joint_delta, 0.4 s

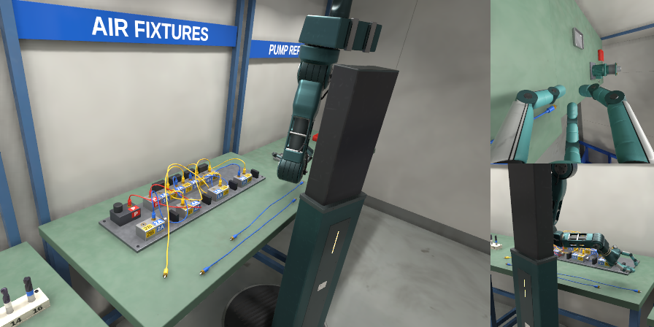R joints 57 -23 116 32 -67 18, 322 -247 106, 56 -69 -46, -34 -69 63, 27, tips 0 -21 153, 18 11 153, -19 11 152. Torso joints 792. Base. Camera -656 835 730, 72 -56 -41, -57 -81 12

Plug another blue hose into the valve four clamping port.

R511483436519656718499t500499500i500500500m500500500 B500500500
